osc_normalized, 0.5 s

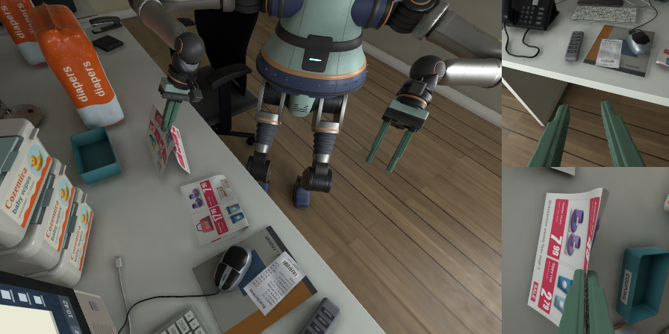R 425 -382 122, 27 -33 -90, 57 -70 43, 2. L 494 166 188, 73 -29 -62, -37 -93 -1, 35. Camera 944 -69 645, -63 -8 -77, -18 98 4

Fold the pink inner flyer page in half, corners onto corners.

[0.049, -0.059, 0.088, -0.387, -0.317, 0.002, 0.97, 0.000, 0.000, 0.000, 0.000, 0.000, 0.000, 0.12]
